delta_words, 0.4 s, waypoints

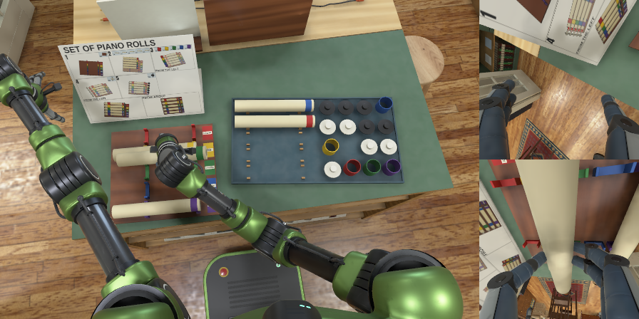R -253 1058 343, -33 93 13, 9 17 -98, 36, tips 0 -26 145, 12 28 147, -12 25 146. L -606 999 517, -14 87 47, 36 49 -79, 126, tips 0 75 145, 12 -74 147, -12 -74 147. Base. Camera 1194, 0 95 30, 100 0 0

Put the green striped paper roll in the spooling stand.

R left 36 down 50 near 18 tipnear 2 tipright 1 close 15t500515495i500486497m500488497 L right 0 tipaway 0 B500500500
